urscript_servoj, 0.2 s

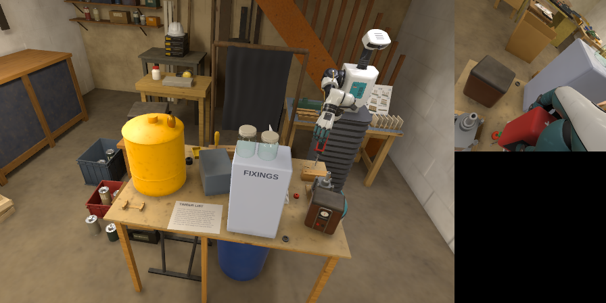R joints 60 -2 77 -11 -100 10, 645 -246 370, 0 0 -100, 97 -26 0, 36, tips 15 22 124, 20 72 125, 4 73 125, -13 65 122, -28 68 109. Torso joints 410. Base. Camera 1838 -522 1038, -80 -15 -57, -22 97 5
servoj([1.0494, -0.0280, 1.3398, -0.1866, -1.7471, 0.1831])
rq_move(160)
set_thumb([0.015, 0.022, 0.124])
set_index([0.020, 0.072, 0.125])
set_middle([0.004, 0.073, 0.125])
set_ring([-0.013, 0.065, 0.122])
set_little([-0.028, 0.068, 0.109])
set_torso([0.410])
set_base([0.000, 0.000, 0.0000])

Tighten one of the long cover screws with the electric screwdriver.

servoj([0.9881, -0.0620, 1.3206, -0.1799, -1.6636, 0.1603])
rq_move(200)
set_thumb([0.018, 0.061, 0.109])
set_index([0.020, 0.047, 0.117])
set_middle([0.005, 0.057, 0.119])
set_ring([-0.013, 0.068, 0.122])
set_little([-0.027, 0.068, 0.109])
set_base([0.000, 0.000, 0.0001])
